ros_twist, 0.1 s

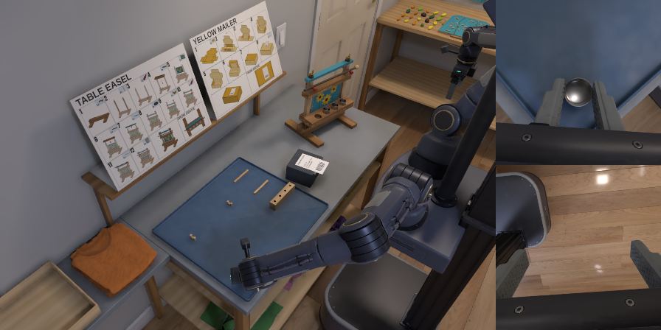R 124 -467 285, 0 0 -100, 0 -100 0, 110. L 349 579 39, 35 -35 -87, -71 -71 0, 29. Base. Camera -70 1116 1159, 45 -57 -69, -79 -62 0

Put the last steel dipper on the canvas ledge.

right_twist: {linear: {x: 0.000, y: 0.000, z: 0.000}, angular: {x: 0.00, y: 0.00, z: 0.00}}
right_gripper: {position: 0.110}
left_twist: {linear: {x: -0.003, y: -0.007, z: -0.004}, angular: {x: 0.00, y: 0.00, z: 0.00}}
left_gripper: {position: 0.000}
cmd_vel: {linear: {x: 0.000, y: 0.000}, angular: {z: 0.00}}
